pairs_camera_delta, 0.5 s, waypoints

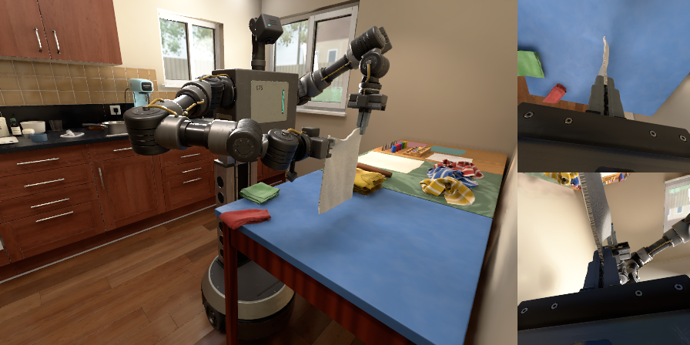R 200 -86 684, 74 -17 65, -67 -25 70, 3. L 350 -143 830, -11 96 25, 70 25 -67, 3. Base. Camera 1266, 2 -94 -33

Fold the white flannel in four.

R: position x=+1 y=+1 z=+0 rotation rx=+0.0 ry=+0.4 rz=-0.2 grip=-3 | L: position x=+0 y=-1 z=-1 rotation rx=+0.2 ry=-0.1 rz=-0.5 grip=-2 | base forward=+0 left=+0 turn_left=+0.0
